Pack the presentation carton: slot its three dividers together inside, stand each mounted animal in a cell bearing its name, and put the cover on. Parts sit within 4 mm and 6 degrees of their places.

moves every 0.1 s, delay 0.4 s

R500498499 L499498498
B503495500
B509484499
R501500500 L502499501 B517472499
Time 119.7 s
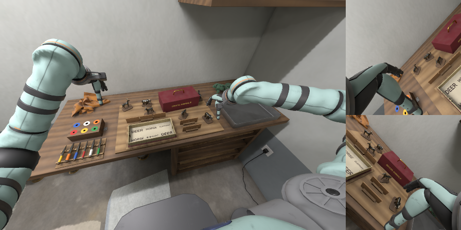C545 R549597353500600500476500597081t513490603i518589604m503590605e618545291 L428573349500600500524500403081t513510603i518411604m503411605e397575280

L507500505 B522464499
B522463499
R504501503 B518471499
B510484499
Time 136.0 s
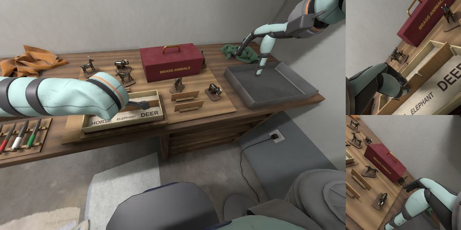C556 R556546328500600500476500597081t513490603i518589604m503590605e622520266 L460586316490599507530509405000t513467604i518457606m503455605e397542275

hold
hold
hold
hold
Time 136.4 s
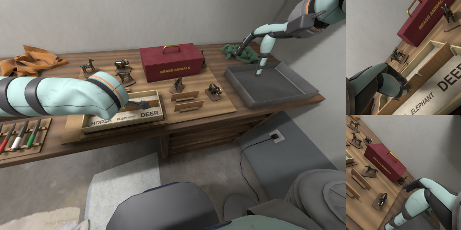C556 R556546328500600500476500597081t513490603i518589604m503590605e622520266 L459586315490599507530509405000t513467604i518457606m503455605e397542274

R507496503t500504501i500497501m500496500 Lt501494498i500504498m500501499
R515493507t500509501i500491501m500491500 Lt500499500i500501500m500501500
R523490511t500511501i500489501m500488500 Lt500501500i500499500m500499500
R529489514t500513500i500488500m500488500 Lt500501500i500498501m500498500
R531488516t500511500i500490500m500488500 Lt500502500i500497501m500497500
R530488515t500512500i500489500m500488500 L499497499i500496500m500497500
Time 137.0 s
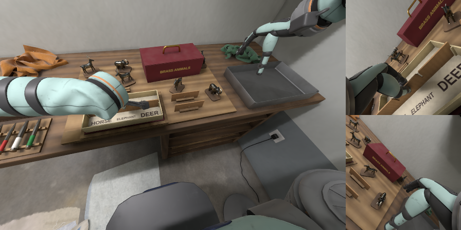C556 R558546330500600500476500597081t513491604i518588605m503588605e623520265 L460586315490599507530509405000t513468604i518457606m503455605e397542274

R524491511t500513500i500489500m500488500 L499489499t500506500i499491500m500493500
R516493507t500506500i500490500m500495500 L502482499i500488500
R508495503t500504500i500495500m500495500 L511480502t500504500i500492499
Rt500503500i500497500m500497500 L522481506500501499500i501496499
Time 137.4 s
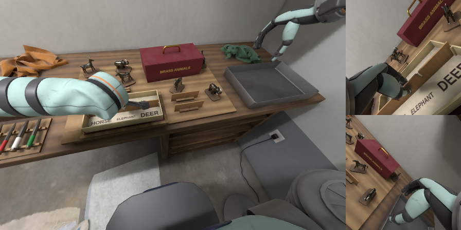C556 R571541336499600500476500597055t513506605i518573606m503573605e623518260 L459586315490599507530509405004t512470605i518455606m503453605e397542274

Rt500508499i500495499m500496499 L534488510
Rt500501500i500499500m500498500 L542494513500501498500e538501521
Rt500505499i500496499m500497499 L545497514501502498500i500501500e539505519
Rt500498500i500502500m500500501 L545497514501502498500e540506516
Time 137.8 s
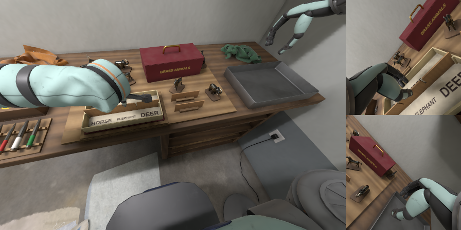C556 R577539340500600500476500597037t513514605i518563606m503564605e623517259 L463579317490599507529509405016t512475605i517445606m503447605e399537276

L545497513501502498500e541507514
Rm500501500 L545498513501502497500e542508511
L545498514e542509508
L544497513501502498500e542509505
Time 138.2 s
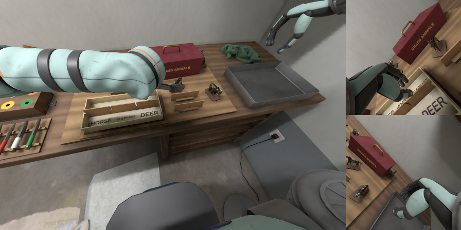C556 R577539340500600500477500597029t513519604i518559605m504561605e623517259 L481577323492599507528509404016t512475605i518446606m503446605e415535283

L543498513501502498500e542509503
L540499512501502497500
L527505508
L514510504
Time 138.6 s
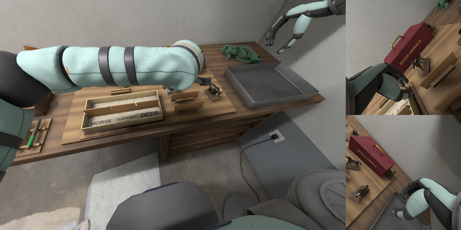C556 R577540340500600500477500597032t513517604i518562605m504562605e623517259 L502577329495600507526508404016t512475605i518447606m503446605e434537288

L505507501
L500501499
L499499498
hold
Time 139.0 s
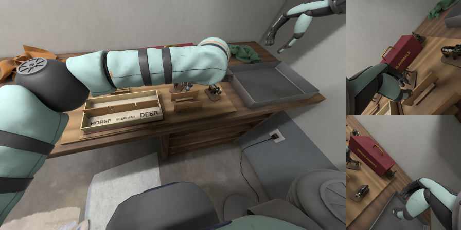C556 R577539339500600500477500597032t513517604i518562605m504562605e623517259 L516578334497600507524507403016t512475605i518447606m503446605e449540288

hold
hold
R499497498
hold
R499497498
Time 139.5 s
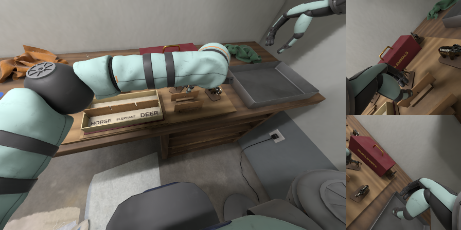C556 R577539339500600500476500597032t513517604i518562605m504562605e623517259 L517580334498600507524508403016t512475605i518447606m503446605e451541288

hold
hold
L499505499
L500511499499501499500
L500513499
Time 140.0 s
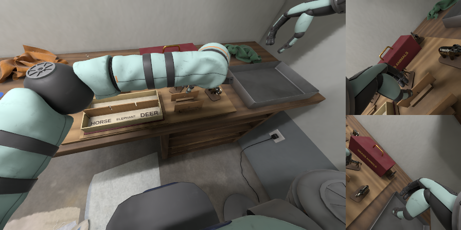C556 R577539339500600500477500597032t513517604i518562605m504562605e623517259 L517580334498600507524508403016t512475605i518447606m503446605e451541288

L499512499500500500500
L499506499
R499498498 L499500498
hold
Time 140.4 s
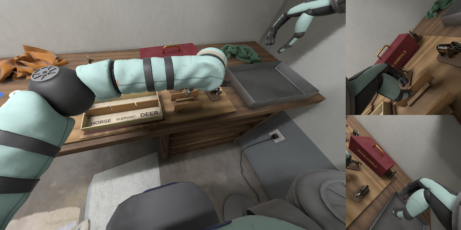C556 R577539339500600500476500597032t513517604i518562605m504562605e623517259 L517583334499600506523507403016t512475605i518447606m503446605e451543289

hold
Lt500496500i500504500m500503500
Lt500494500i500506500m500505500
Li500506500
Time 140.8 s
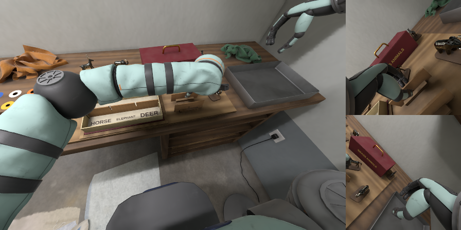C556 R577539339500600500476500597032t513517604i518562605m504562605e623517259 L517586334498600507523507403016t512475605i518447606m503446605e451545289

Lt500494500i500507500m500505500
Lt500494500i500507500m500505500
Lt500495500m500505500
L499497499t500497500i500503499m500505500
L499490499t501495498i499505498m500500499
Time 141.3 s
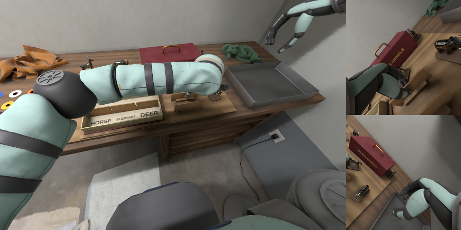C556 R577539339500600500476500597032t513517604i518562605m504562605e623517259 L517586334498600507523507403007t512471605i518451606m503450605e451545289

L499480498t501489496i499506498m500500499
L495473497500504500500t502488495
L489473495500509500500m500502499
L484479493500514500500t502490496
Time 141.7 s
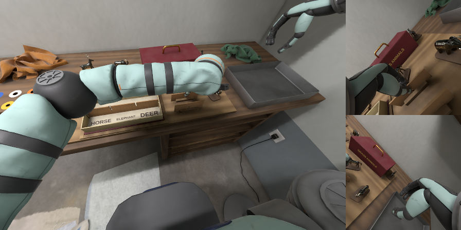C556 R577539339500600500476500597032t513517604i518562605m504562605e623517259 L517586334498600507523507403000t512469606i518456606m503455606e451545289

L480488492500518500500t502490497
L479493492500519500500
L479494492500518500500
L480494491500518500500
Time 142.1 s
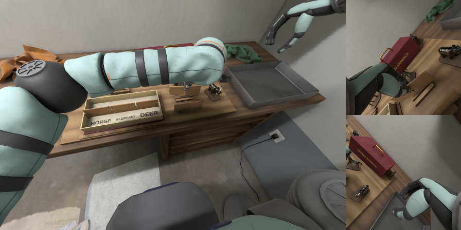C556 R577539339500600500476500597032t513517604i518562605m504562605e623517259 L515576334499600507517507402000t512467605i518457606m503454605e446540289

L480494491500519500500
L479494492500519500500
L479495492499518500500
L479495492499519500500
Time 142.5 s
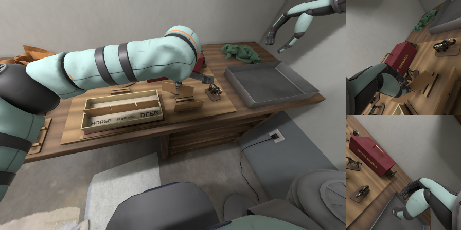C556 R577539339500600500476500597032t513517604i518562605m504562605e623517259 L507573330501600507489507401000t512468605i518457606m503454605e431544288

L480495492500519500500e477516490
L480495492500519500500e480515490
L479494492500519501500e481512489
L479494492500518500500
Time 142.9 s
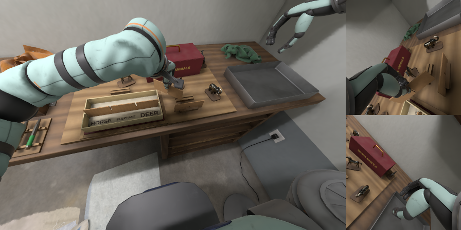C556 R577539339500600500476500597032t513517604i518562605m504562605e623517259 L498571327503600507462507408000t512468605i518457606m503454605e418549285

L480495491500518500500
L480495491500519500500
L479494492500519500500
L479494493499519501500
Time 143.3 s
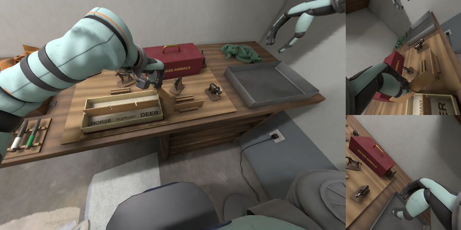C556 R577539339500600500476500597032t513517604i518562605m504562605e623517259 L489569324504600506436507423000t512468605i518457606m503454605e408555280

L480495492499519501500
L480495492500519500500
L481497493500517500500t503490497m501504498
L485503494500513500500
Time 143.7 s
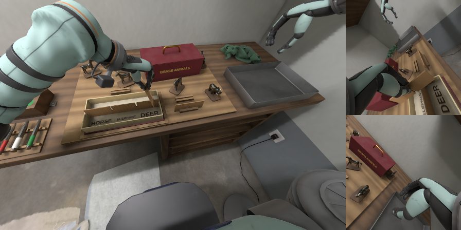C556 R577539339500600500476500597032t513517604i518562605m504562605e623517259 L480567321506600505418508444000t512468605i518457606m503454605e400558275

L491509496500508500500
L495509498
L498508498500501501500
L500507498e503509500
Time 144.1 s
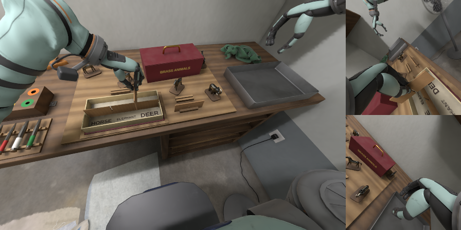C556 R577539339500600500476500597032t513517604i518562605m504562605e623517259 L472566318507600503405507469000t512468605i518457606m503454605e396559272

L500505499
hold
L499500499
hold
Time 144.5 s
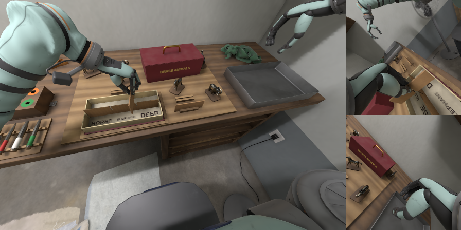C556 R577539339500600500476500597032t513517604i518562605m504562605e623517259 L470570317507600502403507476000t512468605i518457606m504455605e395562271

hold
L500499498500499500500
L500499499501496499500
L501500500501492499500i500504499
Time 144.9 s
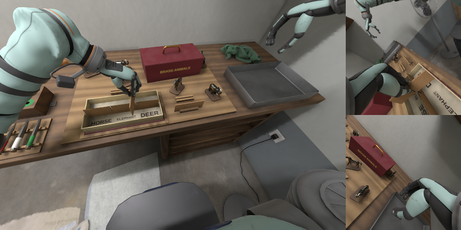C556 R577539339500600500476500597032t513517604i518562605m504562605e623517259 L470572317506600502403507476000t512468605i518457606m504455605e396564271

L501500499501492499500
L500501499501493500500
L500502499501496500500
L500504499
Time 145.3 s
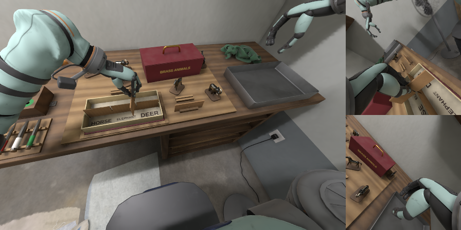C556 R577539339500600500476500597032t513517604i518562605m504562605e623517259 L470572317507600503404507474000t512468605i518457606m504455605e396564270

L499504499
L499504498
L499504498
L500504499
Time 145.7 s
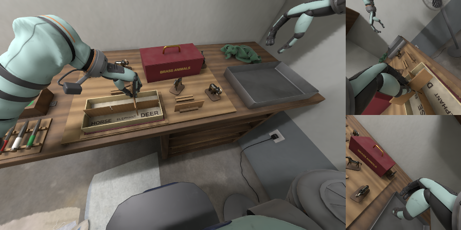C556 R577539339500600500476500597032t513517604i518562605m504562605e623517259 L470574318507600505407508464000t513467605i518456606m504455605e395565269

L500504499
L499505499
L499505499
L499505499
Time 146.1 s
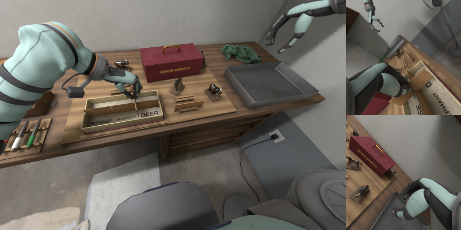C556 R577539339500600500476500597032t513517604i518562605m504562605e623517259 L470576318507600505407508464000t513467605i518456606m504455605e394567269

L499505499
L500505498
L500505498
L499505499
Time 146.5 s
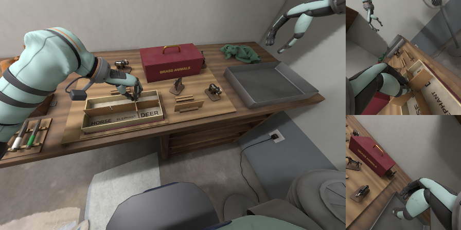C556 R577539339500600500476500597032t513517604i518562605m504562605e623517259 L470578318507600505407508464000t513467605i518456606m504455605e395569268

hold
hold
L499499499
hold
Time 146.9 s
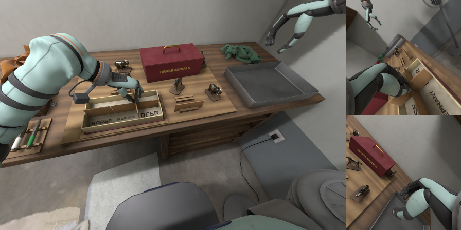C556 R577539339500600500476500597032t513517604i518562605m504562605e623517259 L470581318507600505407508464000t513467605i518456606m504455605e395570267

hold
hold
hold
hold
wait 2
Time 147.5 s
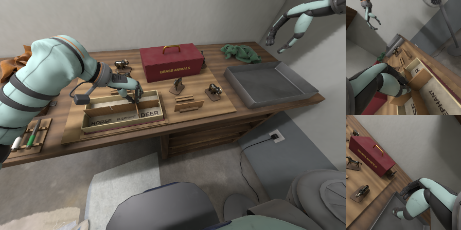C556 R577539339500600500476500597032t513517604i518562605m504562605e623517259 L470581318507600505407508464000t513467605i518456606m504455605e394571267

Lt501491497m500502499
Lt500495498i499503499m500501499
Lt500501500i500499500m500499500
hold
Lt500502500i500498500m500498500
Lt500503500i500498500m500498500
Lt500504500i500497500m500497500
Lt500508500i500492499m500494500
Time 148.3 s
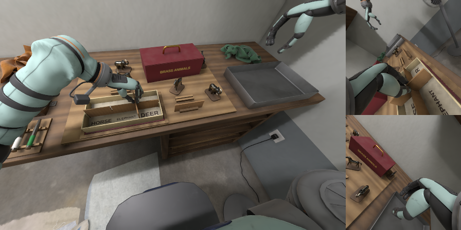C556 R577539339500600500476500597032t513517604i518562605m504562605e623517259 L470581318507600505407508464001t513468605i518455606m504454605e395571267

Lt500508500i500494499m500496500
Lt500508500
hold
Li499500500
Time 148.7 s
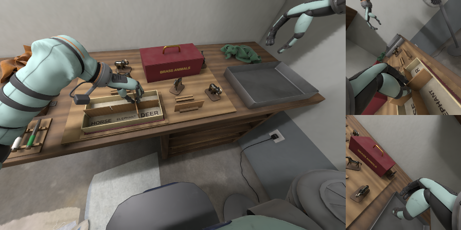C556 R577539339500600500476500597032t513517604i518562605m504562605e623517259 L470581318507600505407508464005t513469604i518453606m504451605e395571267

hold
L499495499
L500489499t500501501m500500501
L500487499500500499500t500497500
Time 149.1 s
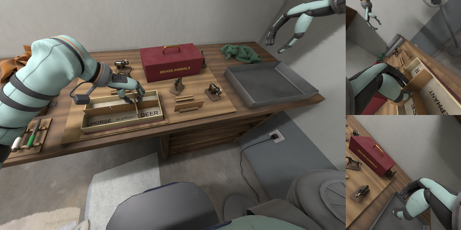C556 R577539339500600500476500597032t513517604i518562605m504562605e623517259 L470581318507600505407508464016t513476604i518447605m504448605e394571267

L501488499501502497500t500496500
L502491499502505495500
L503496500502507492500
L503498500501507491500
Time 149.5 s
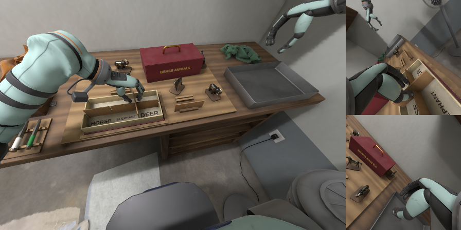C556 R577539339500600500476500597032t513517604i518562605m504562605e623517259 L470579318507600505407508464017t513478605i517447605m504448605e395569268

L502499500501506493500
L502498499501504495500
hold
hold
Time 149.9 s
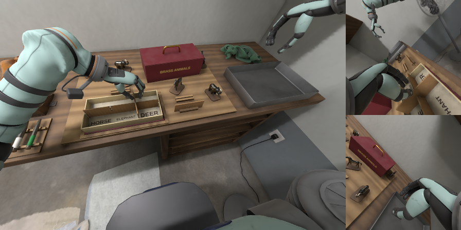C556 R577539339500600500476500597032t513517604i518562605m504562605e623517259 L472576318517598506406518472014t513474604i517448605m504448606e395570268

L499500499
L500503500500501501500
L501506501
L501507500
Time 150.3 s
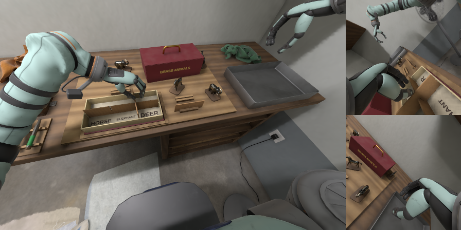C556 R577539339500600500476500597032t513517604i518562605m504562605e623517259 L473576318523597506406523477013t513474604i517448605m504448606e396574267

L500508499
L499509499
L499508499
L499505498
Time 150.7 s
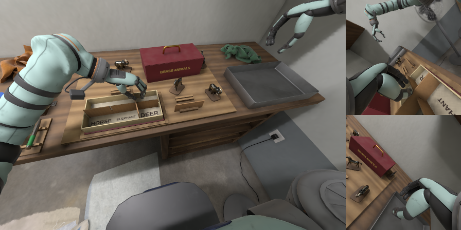C556 R577539339500600500476500597032t513517604i518562605m504562605e623517259 L473578319522597505405522478013t513473604i517448605m504448606e397574267

L499501498t499504501
L499499499
L499496499t499506502
L499492499
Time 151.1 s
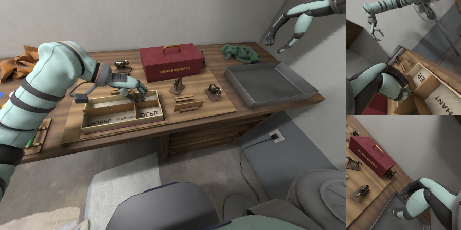C556 R577539339500600500476500597032t513517604i518562605m504562605e623517259 L473581319522597505405522478010t513471604i517448605m504448606e397577266

L499490499t500506501
Lt500502500
L500497498t501499499
Lt500497499
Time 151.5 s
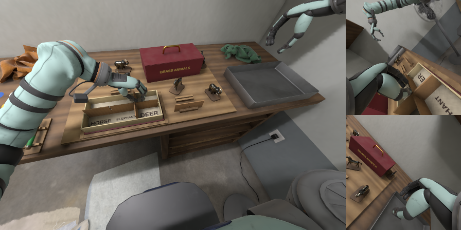C556 R577539339500600500476500597032t513517604i518562605m504562605e623517259 L473580319522597505405522478012t512473604i517448605m504448606e397576266

hold
Lt500499500
L497499498
L495499497
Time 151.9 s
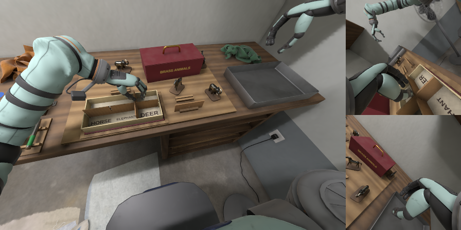C556 R577539339500600500476500597032t513517604i518562605m504562605e623517259 L473578319522597505405522478014t513475604i517448605m504448606e397575267

hold
hold
L499498499
hold
hold
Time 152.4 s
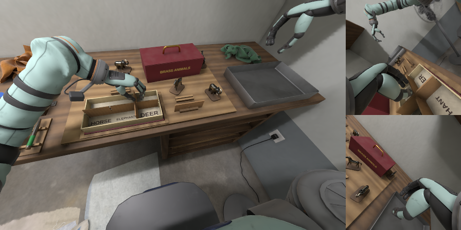C556 R577539339500600500476500597032t513517604i518562605m504562605e623517259 L472578318522597505405522478013t512474604i517448605m504448606e396575266

hold
L500502499500499499500
L501506499
L501506499
L500505499
L500504499
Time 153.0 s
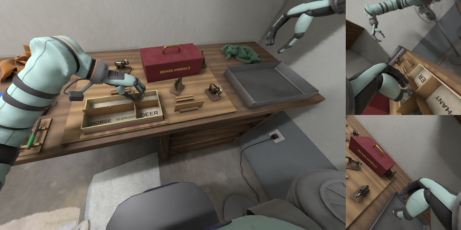C556 R577539339500600500476500597032t513517604i518562605m504562605e623517259 L472578318522597505405523477013t512474604i517448605m504448606e396575266

L500502499
L500499499
L500497500t501503501
L500493499t501503501
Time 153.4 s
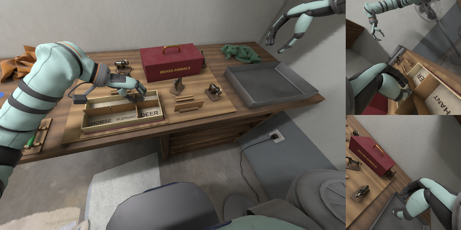C556 R577539339500600500476500597032t513517604i518562605m504562605e623517259 L473581319522597506406523477012t512472604i517448605m504448606e396577266

L500490498e502498503
Lt500501500
L499497499t500499500
hold
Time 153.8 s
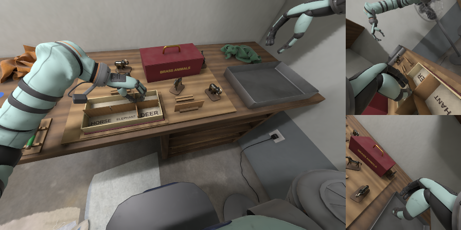C556 R577539339500600500476500597032t513517604i518562605m504562605e623517259 L473580319522597505406523477013t513473604i517448605m504448606e396576266

hold
L500499491500500502500t500501500i500499500m500498500
L501499482499500505500
L501501477499500507500
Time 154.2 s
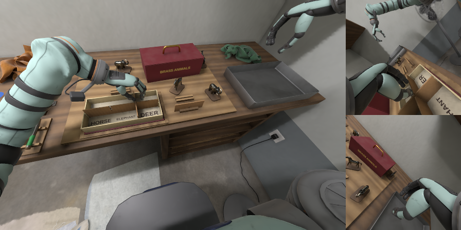C556 R577539339500600500476500597032t513517604i518562605m504562605e623517259 L473578319522597505406523477014t513474605i517448605m504448606e397575267

L501503476499500507500
L500507482498500505500
L500510490
L498511495
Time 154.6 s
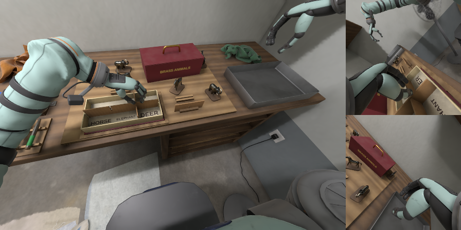C556 R577539339500600500476500597032t513517604i518562605m504562605e623517259 L473579314517598505404518477015t513474605i517447605m504446606e395574266

L496509497
L494504497
L492501497
L494499497
